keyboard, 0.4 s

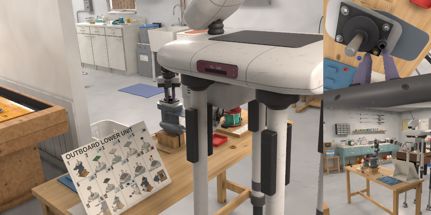R 3 579 1753, 0 100 0, 98 0 -18, 22. Base. Camera 858, -2 33 94, 100 7 0

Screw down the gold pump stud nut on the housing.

> d9 s2
